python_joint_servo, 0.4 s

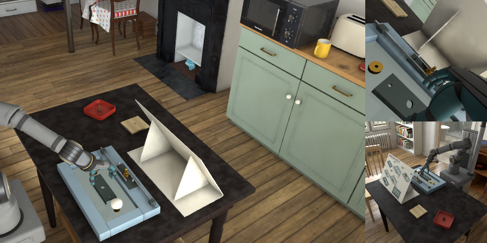R joints 98 -36 69 135 77 46 -74, 415 -69 816, 0 0 -100, 100 -2 0, 60, tips 13 3 105, 20 75 106, 5 76 105. Torso joints 373. Base. Camera 5 -1025 1851, 50 63 -59, 81 -58 8
arm.servo_j([1.714, -0.627, 1.204, 2.362, 1.345, 0.811, -1.294])
arm.gripper.move(0.060)
arm.move_thumb(0.013, 0.003, 0.105)
arm.move_index(0.020, 0.075, 0.106)
arm.move_middle(0.005, 0.076, 0.105)
torso.move(0.373)
base.move(0.000, 0.000, 0.000)

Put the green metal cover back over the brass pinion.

arm.servo_j([1.826, -0.513, 1.394, 2.418, 1.486, 0.664, -1.484])
arm.gripper.move(0.061)
arm.move_index(0.020, 0.075, 0.105)
